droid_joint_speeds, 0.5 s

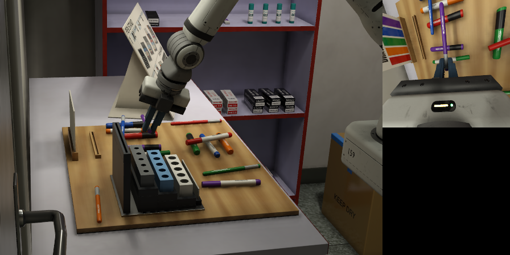R joints 27 39 109 -38 11 -73, 576 -293 89, 29 -28 -92, -94 9 -33, 9. Torso joints 554. Base. Camera 865 1089 630, -26 -90 -36, -97 26 4

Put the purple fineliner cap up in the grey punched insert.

[0.00, -0.20, 0.22, 0.05, -0.39, 0.54, 1.00, 0.000, 0.000, 0.000, 0.000]
